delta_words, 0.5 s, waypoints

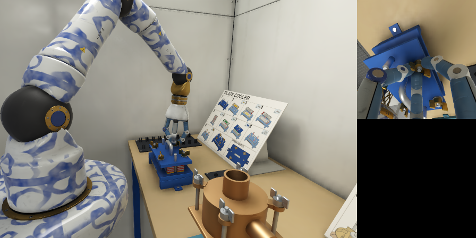R -11 282 741, -10 99 -7, 82 4 -58, 10, tips 0 -13 145, 22 4 147, -4 2 140. Base. Camera 1232, 1 25 97, 100 -2 0

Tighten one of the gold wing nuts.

R right 6 up 9 away 8 tipaway 3 ccw 22 tipleft 2 open 17t500491501i497506500m484509507 B501500500
